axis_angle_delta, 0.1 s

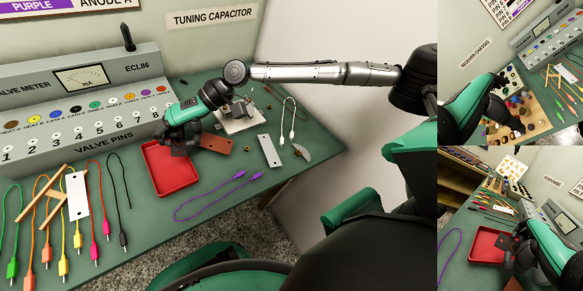R 403 -90 876, -13 26 -96, 29 93 21, 19, tips 17 22 107, 17 70 108, 6 44 66, -10 42 59, -22 41 53. L 320 378 1071, 0 0 -100, -100 0 0, 96, tips 15 12 123, 21 -106 124, 4 -106 125, -13 -107 122, -28 -104 102. Base. Head -28 47. Camera 134 -37 1260, 49 -32 -81, -46 -89 7

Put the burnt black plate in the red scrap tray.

right position: -1.3 2.7 -1.4; rotation: 0.20 0.03 0.98 9.1; gripper: 0.5; thumb: 0.0 0.1 -0.1; index: 0.1 -0.5 -0.2; middle: 0.0 0.0 0.0; ring: 0.0 0.0 0.0; little: 0.0 0.0 0.0
left position: 0.0 0.0 0.0
base: 0.0 0.0 0.0
